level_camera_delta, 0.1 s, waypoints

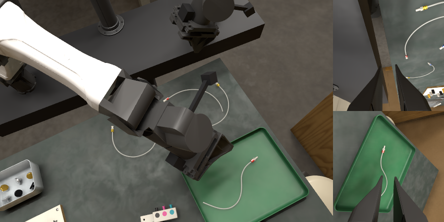R 72 512 140, 59 78 -22, 60 -60 -52, 19. L 22 521 414, -45 87 -19, 39 0 -92, 22. Camera 637, -10 91 40, 99 11 0

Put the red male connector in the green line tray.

R497500500500500500500 L500501500500500499500
